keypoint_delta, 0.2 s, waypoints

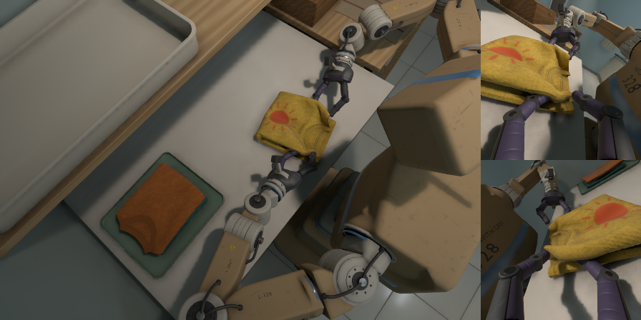R 208 780 450, -37 32 -87, -69 54 49, 34, tips 0 -26 146, 0 25 147. L 135 781 310, 58 33 74, 78 -49 -39, 34, tips 0 26 146, 0 -25 147. Base. Camera 826, -6 93 35, 100 6 0

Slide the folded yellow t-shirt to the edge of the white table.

R505493506500509501497514509t500500500i500500500 L498492497495516496501511490t500500500i500500500 B500500500
